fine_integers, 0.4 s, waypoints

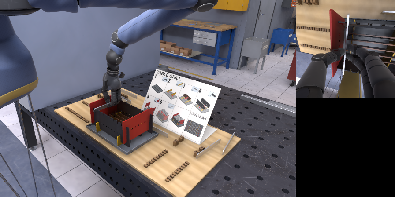R 556 -206 165, 8 21 -98, -32 -92 -22, 2, tips 0 -14 177, 15 11 178, -15 11 179. Base. Camera -388 -810 725, 83 34 -44, 38 -92 2
55550,-20575,16513,-28810,4892,-726,203,0,-1350,17714,1517,1131,17829,-1517,1074,17857,0,0,0

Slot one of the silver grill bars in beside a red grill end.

55540,-20593,16546,-28815,4891,-727,1369,0,-1900,17685,1517,1583,17779,-1517,1709,17842,-3,-2,-2
